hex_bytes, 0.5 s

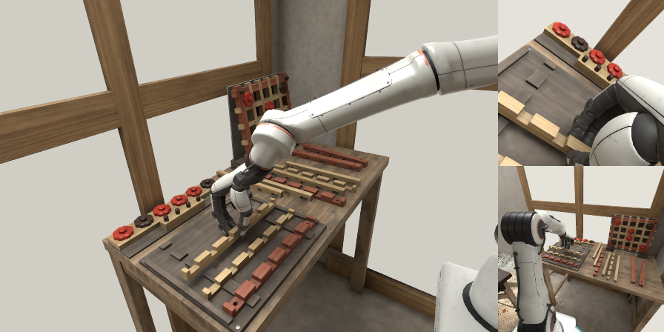R -59 468 593, 6 100 -8, -79 9 60, 12, tips 21 51 176, 34 84 178, 9 84 177, -15 61 79, -31 60 72. Base. Camera 524, -2 44 90, 100 6 0

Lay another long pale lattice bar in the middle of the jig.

7EF80582D8057F9817FF3800800800800800800800800800800800800800800800800800800
